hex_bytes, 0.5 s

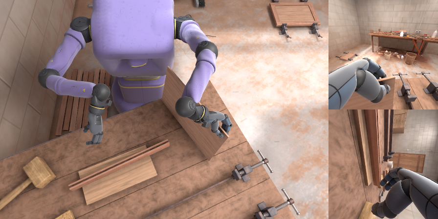R -316 946 329, -69 65 -33, 44 1 -90, 45, tips 17 10 105, 26 70 106, 7 70 106. L 225 832 302, 36 76 -55, -80 -6 -60, 0, tips 18 -31 104, 26 -46 105, 7 -46 105. Camera 1079, 1 90 43, 100 -1 0

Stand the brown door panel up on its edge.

8007FF80080080080074A8008008008008008008008008008058AB8038717FB87AFFF800800800800800800800800800
